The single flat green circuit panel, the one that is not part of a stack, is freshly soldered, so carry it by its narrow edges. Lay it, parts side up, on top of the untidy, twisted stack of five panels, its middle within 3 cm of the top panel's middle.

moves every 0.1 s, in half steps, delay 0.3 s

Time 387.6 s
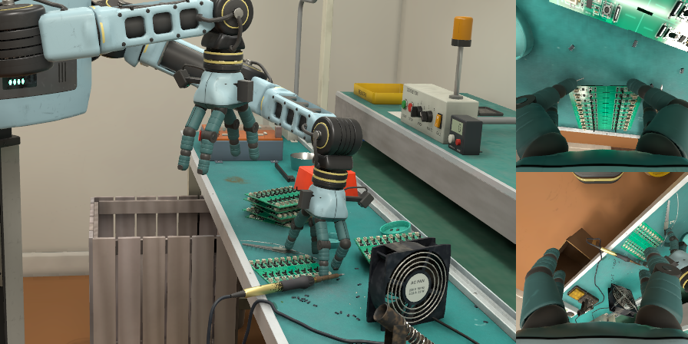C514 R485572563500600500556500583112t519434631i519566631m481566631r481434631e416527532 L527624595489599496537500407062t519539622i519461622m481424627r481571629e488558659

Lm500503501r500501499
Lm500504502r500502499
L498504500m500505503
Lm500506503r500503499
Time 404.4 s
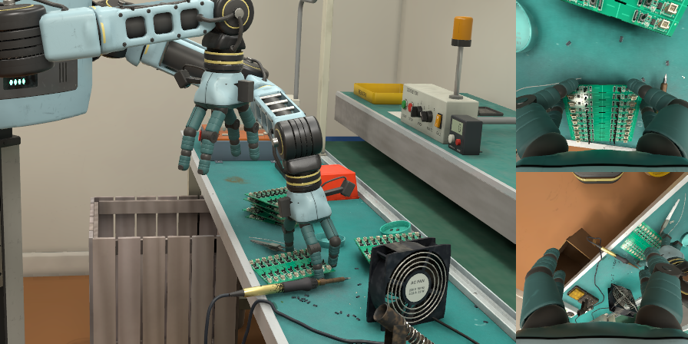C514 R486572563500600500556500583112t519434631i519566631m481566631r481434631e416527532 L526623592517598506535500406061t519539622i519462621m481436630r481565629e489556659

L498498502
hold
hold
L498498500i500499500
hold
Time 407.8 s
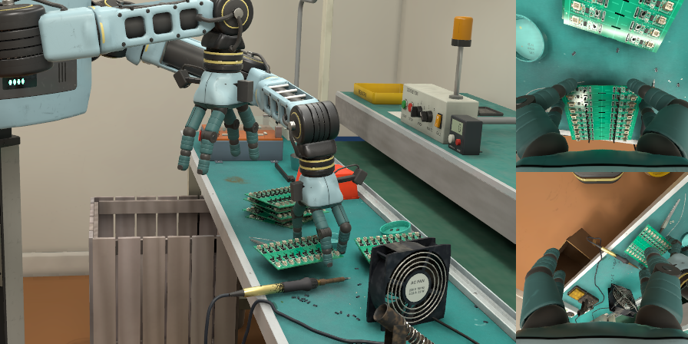C514 R485572563500600500556500583112t519434631i519566631m481566631r481434631e416527532 L529615593509599503536500407062t519539622i519461621m481436629r481564629e490553661

L497486510500500504500
hold
hold
hold
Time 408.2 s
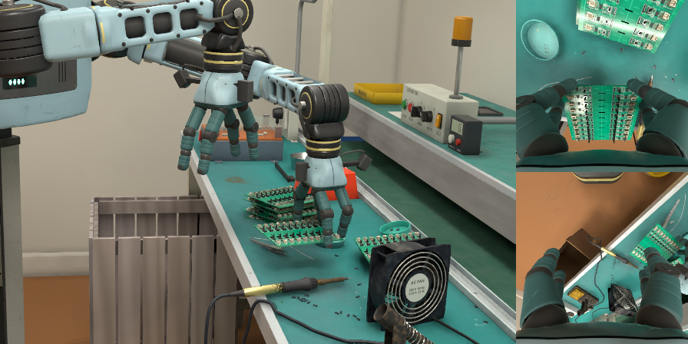C514 R485572563500600500556500583112t519434631i519566631m481566631r481434631e416527532 L529610596504600501536500407062t519539622i519461621m481436629r481564629e491551664

hold
L495490532500498500500
L494484566500494500500
L492480604500492500500
L490482626500490502500
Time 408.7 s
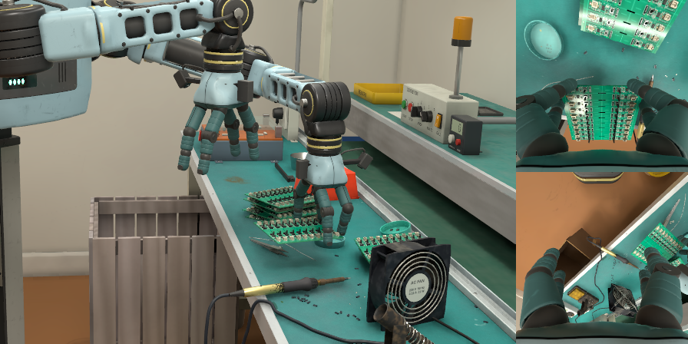C514 R485572563500600500556500583112t519434631i519566631m481566631r481434631e416527532 L529610597503600501536500407062t519539622i519461621m481436629r481564629e491551664

L488486638500490502500
L488486642500488502500
L486490643500488504500
L486490643502488504500
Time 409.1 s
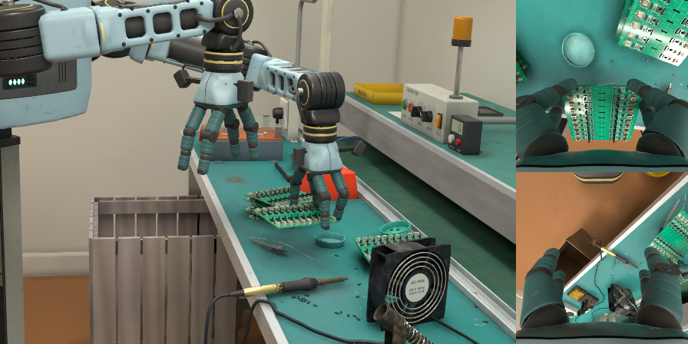C514 R485572563500600500556500583112t519434631i519566631m481566631r481434631e416527532 L528607613503600501540499408062t519539622i519461621m481436629r481564629e490550678

L486494643502488504500
L488496644502490502500
L488498640500492502500
L489500634
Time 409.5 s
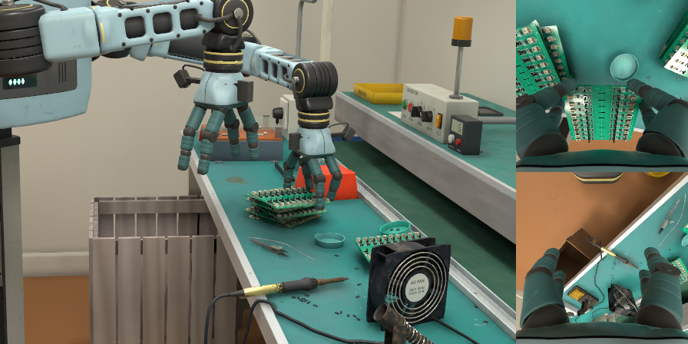C514 R485572563500600500556500583112t519434631i519566631m481566631r481434631e416527532 L526605640502600501547499411062t519539622i519461621m481436629r481564629e482544703

L488504617
L490510600
L493520570502498500500
L496528544
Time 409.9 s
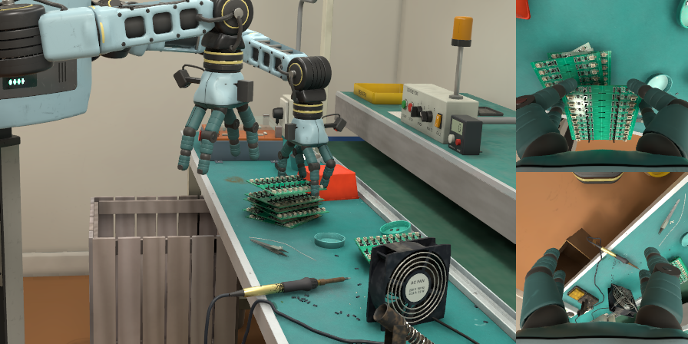C514 R485572563500600500556500583112t519434631i519566631m481566631r481434631e416527532 L524606662502600500550499413062t519539622i519461621m481436629r481564629e472537717

L496528520
L497522508
L496514502
L498510500
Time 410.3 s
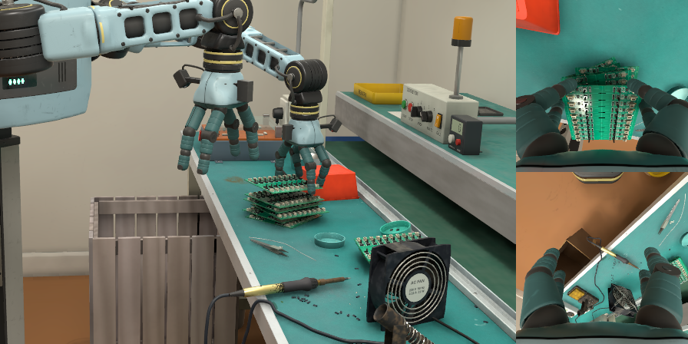C514 R485572563500600500556500583112t519434631i519566631m481566631r481434631e416527532 L524610672501600501550500414062t519539622i519461621m481436629r481564629e468534721

hold
hold
hold
hold
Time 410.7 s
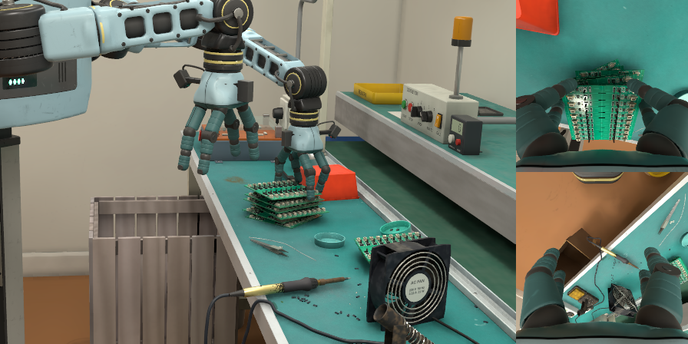C514 R485572563500600500556500583112t519434631i519566631m481566631r481434631e416527532 L524612672501600501550500414062t519539622i519461621m481436629r481564629e468534720

Lm500490497r500510497
Lm500488495r500512495
Lm500486494r500514494
Lm500492497r500508497
Lm500499501r500500502
Lm500503503r500496504
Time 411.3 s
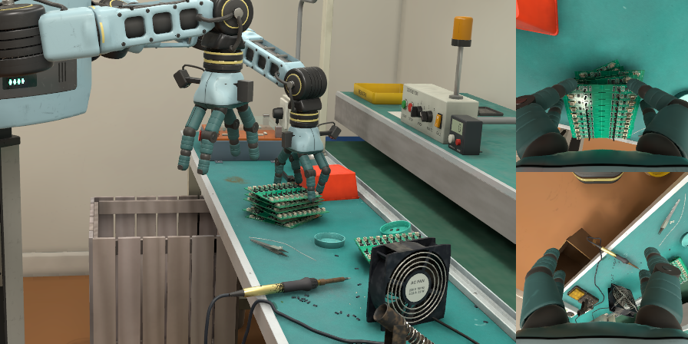C514 R485572563500600500556500583112t519434631i519566631m481566631r481434631e416527532 L524613672501600501550500414062t519539622i519461621m481428627r481572626e468534720

L496498500m500504504
hold
Lr500499501
hold
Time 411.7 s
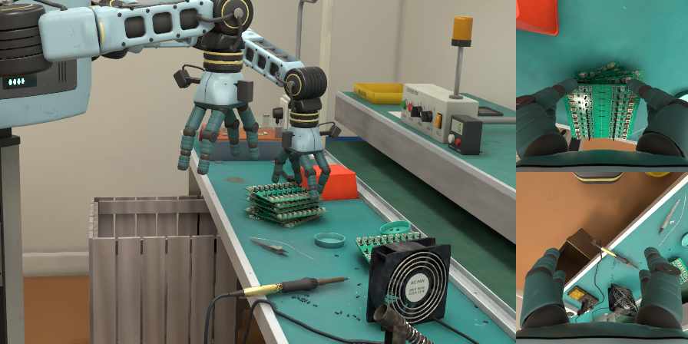C514 R485572563500600500556500583112t519434631i519566631m481566631r481434631e416527532 L524613672501600501550500414062t519539622i519461621m481425626r481574627e468534720

Lm500501500
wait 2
L502496502
L504494504
L506486505
L504474502
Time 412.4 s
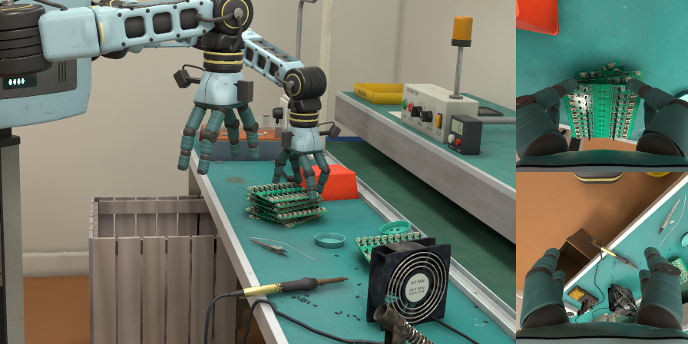C514 R485572563500600500556500583112t519434631i519566631m481566631r481434631e416527532 L524612672501600501550500414062t519539622i519461621m481428628r481573628e468534720

L502452502
L502432502
L500414502
L500404500
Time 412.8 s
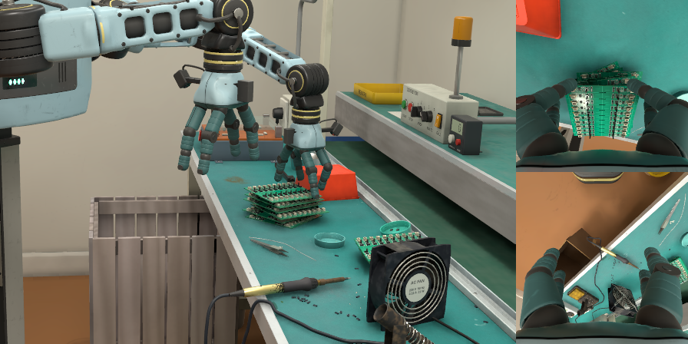C514 R485572563500600500556500583112t519434631i519566631m481566631r481434631e416527532 L525609673501600501550500414062t519539622i519461621m481428628r481573628e468534721

L500406500
L498418500
L498446500
hold
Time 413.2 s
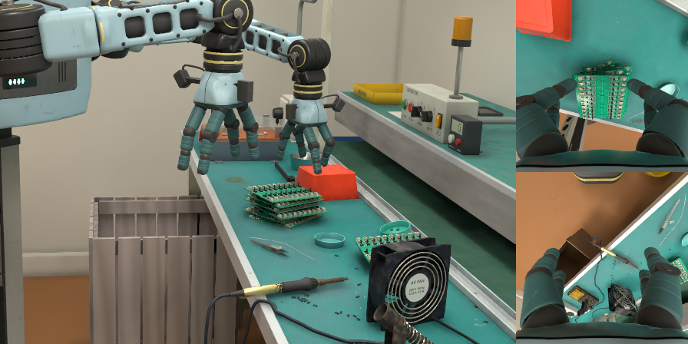C514 R485572563500600500556500583112t519434631i519566631m481566631r481434631e416527532 L525594673502600501550500414062t519539622i519461621m481428628r481573628e466531722

hold
hold
hold
L496500461496502498500
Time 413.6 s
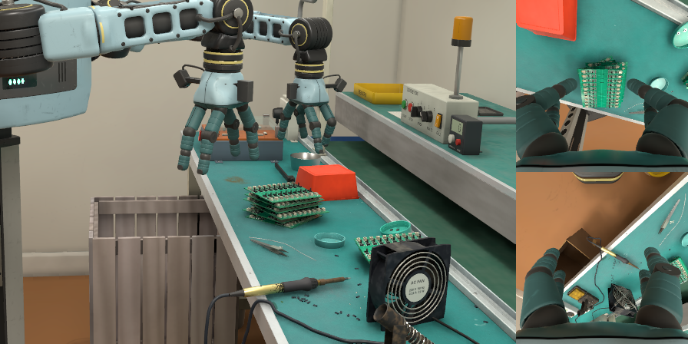C514 R485572563500600500556500583112t519434631i519566631m481566631r481434631e416527532 L525588673502600501550500414062t519539622i519461621m481428628r481573628e466531722

L494504423493502493500
L491506385489502491500
L491510366487500489500
L490512358485500488500
L490516356485502488500
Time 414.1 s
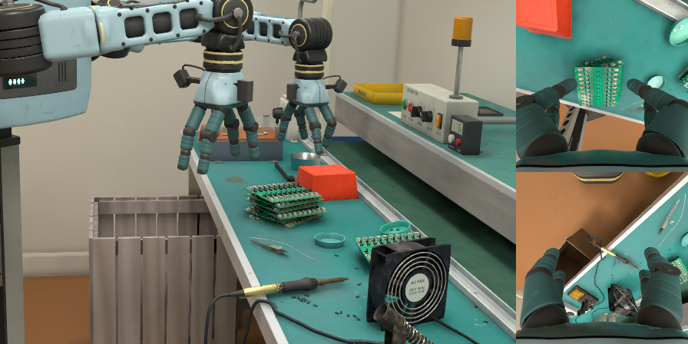C514 R485572563500600500556500583112t519434631i519566631m481566631r481434631e416527532 L525588666503600499550497413062t519539622i519461621m481428628r481573628e469533719

L488518358485502488500e550536437
L490520358485502488500
L490524358485500486500
L490528358485502486500
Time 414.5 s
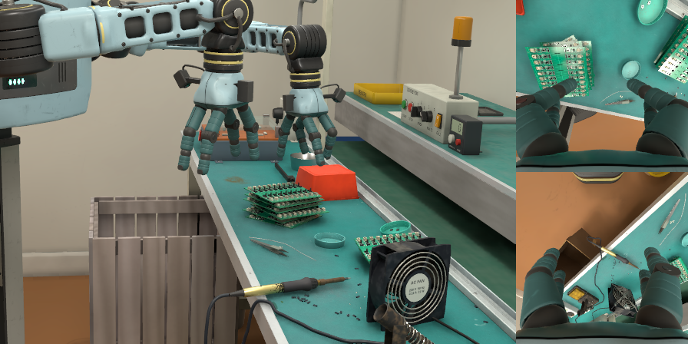C514 R485572563500600500556500583112t519434631i519566631m481566631r481434631e416527532 L524590642510599491549488414062t519539622i519461621m481428628r481573628e478540710

L490536360487502489500
L489544364487502491500
L490558372
L491568387494500495500
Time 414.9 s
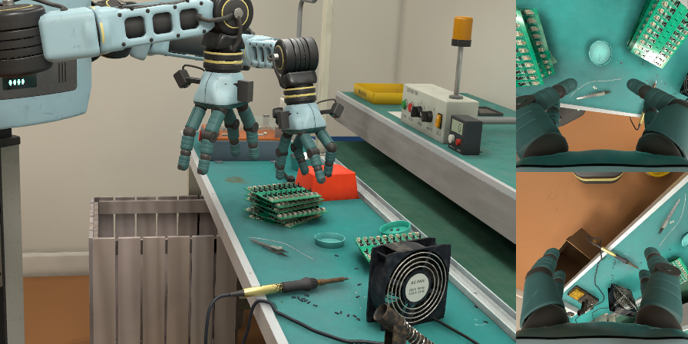C514 R485572563500600500556500583112t519434631i519566631m481566631r481434631e416527532 L523595618516597484547478415062t519539622i519461621m481428628r481573628e486546696

L493578413
L494580439
L495574465
L497560486
